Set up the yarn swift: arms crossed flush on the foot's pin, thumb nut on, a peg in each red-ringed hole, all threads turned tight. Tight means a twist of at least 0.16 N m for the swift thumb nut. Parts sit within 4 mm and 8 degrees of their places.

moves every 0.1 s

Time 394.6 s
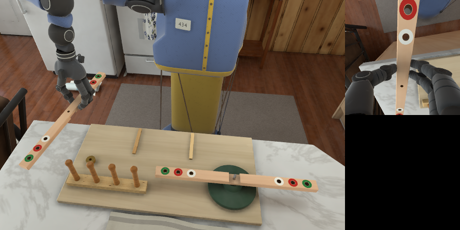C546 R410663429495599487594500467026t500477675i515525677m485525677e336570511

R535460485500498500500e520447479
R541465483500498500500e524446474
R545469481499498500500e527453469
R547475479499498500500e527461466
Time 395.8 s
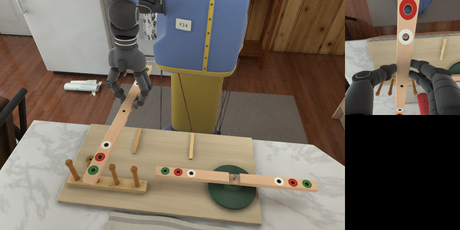C546 R468638403495599485597501476026t500477675i515525677m485525677e379523461

R553500477499497499500e539490465
R553501477499498499500e540492466
R553502477499498499500e541494467
R552503477498497500500e541496469
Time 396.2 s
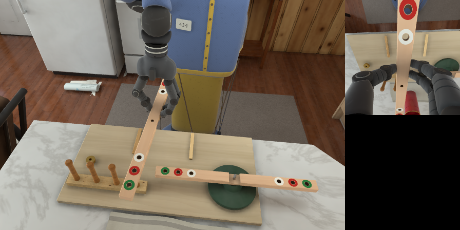C546 R490638393496599485598501479026t500477675i515525677m485525677e398519444

R552504477498497500500e542498470
R552506478498497499500e542500472
R551508478499497499500e542501473
R551511478e543504473
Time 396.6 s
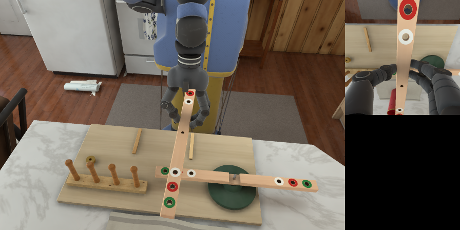C546 R511640383497599484599501484026t500477675i515525677m485525677e418518430

R551513478498498500500e544507474
R549517479498498500500e543510475
R547521479498498499500e542513476
R546524479498498499500e541515477
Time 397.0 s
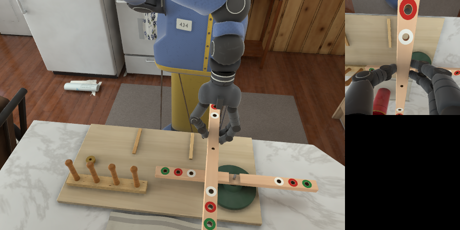C546 R532647373497599483599501486026t500477675i515525677m485525677e439523419

R542525481498497500500e535523475
R537524484
R525519489499499499500
R512513496499499499500
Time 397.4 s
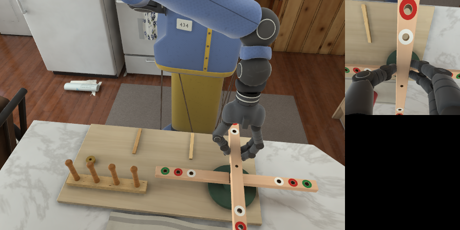C546 R547657366497598483599501489026t500477675i515525677m485525677e453532409

R504510500
R501510501
hold
R501502500499500500500
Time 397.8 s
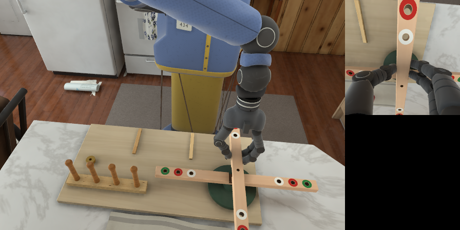C546 R548661366498598482599500490026t500477675i515525677m485525677e453535408

hold
hold
R499504501499500498500
R498508501499500496500
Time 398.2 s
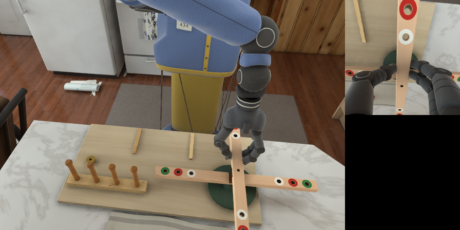C546 R548661366499598481599499490026t500477675i515525677m485525677e452535408

R498510501
R499509502
R501507501t500522491m500480492
R502505501
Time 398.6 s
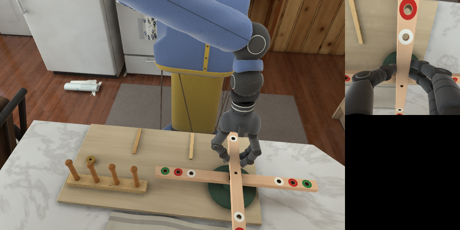C546 R547665366502598481599496490026t500477675i515525677m485525677e449538406

R502505501
R501506501
hold
hold
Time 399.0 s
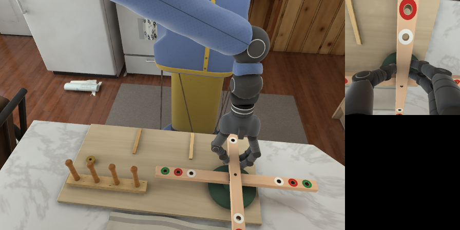C546 R547667366502598481599496490026t500476675i515525677m485525677e450540406

R501500501
hold
R501501501
R501506501
R501510501e501502499
